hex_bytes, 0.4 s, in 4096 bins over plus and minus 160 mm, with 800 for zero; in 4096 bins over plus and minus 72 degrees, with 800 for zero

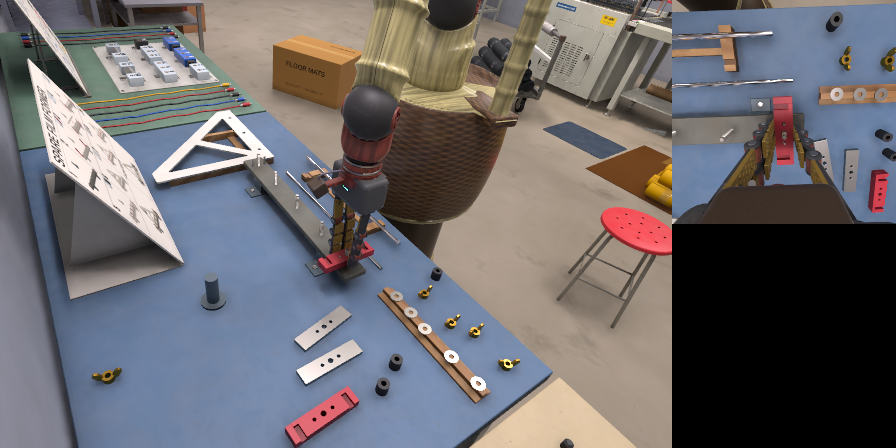R 80 534 586, 0 100 0, 56 -1 -83, 27. Base. Camera 605, 7 63 78, 99 -11 0

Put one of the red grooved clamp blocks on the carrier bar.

7F780784E800800800DCF800800800
